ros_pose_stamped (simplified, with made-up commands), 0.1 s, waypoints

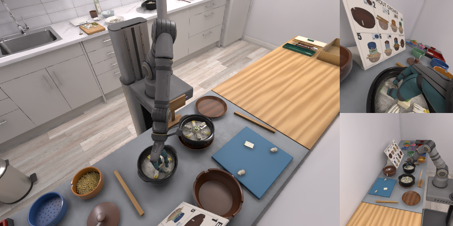R 462 -251 68, 42 9 -90, 21 -98 0, 6, tips 14 27 105, 13 55 105, 6 37 58. Base. Camera 748 -409 727, -56 40 -72, 62 79 -5
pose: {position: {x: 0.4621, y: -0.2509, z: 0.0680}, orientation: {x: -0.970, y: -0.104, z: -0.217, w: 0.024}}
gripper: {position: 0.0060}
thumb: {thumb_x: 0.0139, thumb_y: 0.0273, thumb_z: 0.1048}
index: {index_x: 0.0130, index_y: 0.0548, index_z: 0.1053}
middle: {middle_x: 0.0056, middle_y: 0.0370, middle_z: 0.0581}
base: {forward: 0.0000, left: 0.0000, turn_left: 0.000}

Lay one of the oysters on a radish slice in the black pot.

pose: {position: {x: 0.4631, y: -0.2510, z: 0.0648}, orientation: {x: -0.970, y: -0.106, z: -0.218, w: 0.023}}
gripper: {position: 0.0000}
thumb: {thumb_x: 0.0144, thumb_y: 0.0312, thumb_z: 0.1037}
index: {index_x: 0.0135, index_y: 0.0509, index_z: 0.1044}
middle: {middle_x: 0.0055, middle_y: 0.0369, middle_z: 0.0588}
base: {forward: 0.0009, left: 0.0003, turn_left: -0.001}
